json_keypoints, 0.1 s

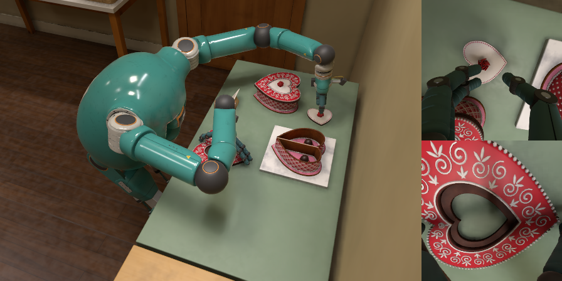R 348 -16 806, -1 0 -100, 98 -18 -1, 126, tips 0 -101 126, 12 102 129, -12 102 128. L 646 286 875, 14 3 -99, 17 -99 -1, 31, tips 0 25 145, 12 -24 147, -12 -24 146. Base. Camera 646 -878 1838, -26 64 -73, 93 36 -2
{"right": {"points": [348.8, -16.2, 926.1, 275.9, -2.6, 806.8, 419.7, -28.6, 805.4], "thumb": [0.0, -101.1, 125.9], "index": [11.5, 102.3, 128.5], "middle": [-11.5, 102.4, 128.4]}, "left": {"points": [629.0, 282.3, 993.8, 650.5, 260.9, 874.9, 642.0, 311.6, 875.3], "thumb": [0.0, 24.9, 145.2], "index": [11.5, -23.6, 146.7], "middle": [-11.5, -23.6, 146.3]}, "base": [0.0, 0.0, 0.000]}

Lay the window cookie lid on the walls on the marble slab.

{"right": {"points": [348.8, -16.1, 926.2, 276.0, -2.7, 806.8, 419.6, -28.6, 805.5], "thumb": [0.0, -101.5, 126.0], "index": [11.5, 102.8, 128.0], "middle": [-11.5, 102.6, 128.2]}, "left": {"points": [629.8, 291.7, 991.1, 653.5, 270.2, 872.6, 640.4, 320.5, 872.2], "thumb": [0.0, 24.9, 145.1], "index": [11.5, -23.5, 146.7], "middle": [-11.5, -23.7, 146.3]}}
